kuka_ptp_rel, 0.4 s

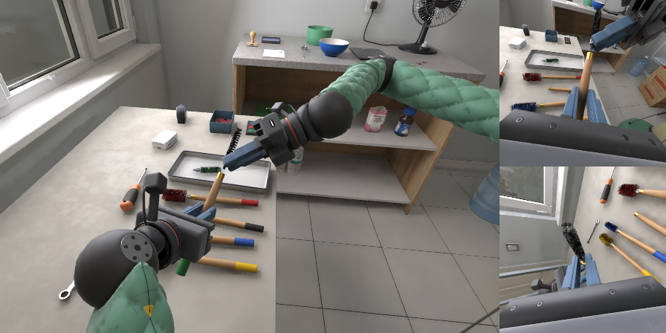R joints 90 53 -84 125 -140 60 -47, 793 -126 257, 83 31 -47, -28 -50 -82, 11. L joints 74 34 -68 91 -52 59 -57, 821 -35 201, -16 -90 -41, -98 18 0, 17. Torso joints 501. Camera 680 308 577, 14 -79 -59, -98 -20 4

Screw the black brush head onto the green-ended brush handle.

R: PTP_REL {A1 -0.43, A2 -0.70, A3 -0.06, A4 -0.17, A5 -0.76, A6 0.30, A7 0.49}
R: GRIP(0.0)
L: GRIP(0.2)
